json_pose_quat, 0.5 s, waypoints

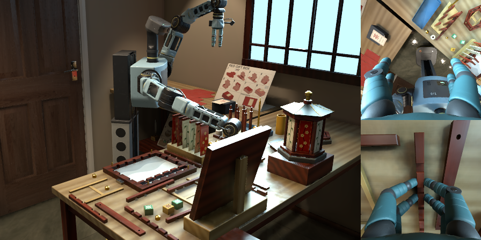R 502 -574 22, 0 0 -100, 61 79 0, 8, tips 18 -13 129, 19 12 130, -19 12 130, -19 -12 130. L 396 113 504, 0 0 -100, 0 -100 0, 112, tips 19 66 131, 19 -66 131, -19 -66 131, -19 66 131. Base. Camera 493 -2133 765, -12 94 -30, 99 14 2
{"right": {"position": [0.502, -0.574, 0.022], "rotation": [0.001, 0.322, 0.947, -0.001], "gripper": 0.008, "thumb": [0.018, -0.013, 0.129], "index": [0.019, 0.012, 0.130], "middle": [-0.019, 0.012, 0.130], "ring": [-0.019, -0.012, 0.130]}, "left": {"position": [0.396, 0.113, 0.504], "rotation": [0.001, -1.000, 0.000, 0.001], "gripper": 0.112, "thumb": [0.019, 0.066, 0.131], "index": [0.019, -0.066, 0.131], "middle": [-0.019, -0.066, 0.131], "ring": [-0.019, 0.066, 0.131]}, "base": [0.000, 0.000, 0.000]}

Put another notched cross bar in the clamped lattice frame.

{"right": {"position": [0.471, -0.569, 0.094], "rotation": [-0.005, 0.394, 0.919, -0.012], "gripper": 0.000, "thumb": [0.018, -0.001, 0.124], "index": [0.019, -0.008, 0.120], "middle": [-0.019, -0.008, 0.120], "ring": [-0.019, 0.008, 0.120]}, "left": {"rotation": [0.000, -1.000, 0.001, 0.000]}}
